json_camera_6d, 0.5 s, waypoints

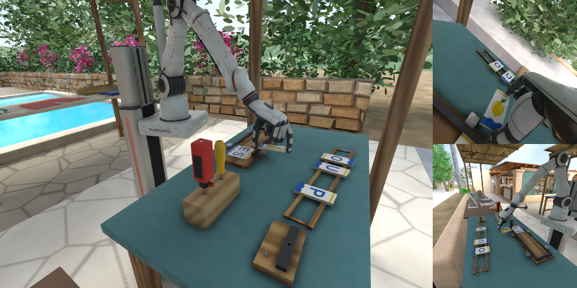R 220 10 831, 5 93 36, 90 11 -41, 71, tips 21 4 177, 21 129 179, 9 64 90, -14 60 80, -31 59 72. Base. Camera 419, -4 -92 -39
{"arm": {"position": [0.220, 0.010, 0.831], "rotation": [0.425, -0.346, 0.836, 0.903, 0.110, -0.414], "gripper": 0.071, "thumb": [0.021, 0.004, 0.177], "index": [0.021, 0.129, 0.179], "middle": [0.009, 0.064, 0.090], "ring": [-0.014, 0.060, 0.080], "little": [-0.031, 0.059, 0.072]}, "base": [0.000, 0.000, 0.000]}

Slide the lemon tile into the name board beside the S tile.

{"arm": {"position": [0.057, 0.036, 0.822], "rotation": [0.545, -0.297, 0.784, 0.838, 0.160, -0.522], "gripper": 0.055, "thumb": [0.022, 0.036, 0.176], "index": [0.023, 0.097, 0.178], "middle": [0.009, 0.064, 0.090], "ring": [-0.015, 0.061, 0.079], "little": [-0.030, 0.059, 0.073]}, "base": [0.000, 0.000, 0.000]}
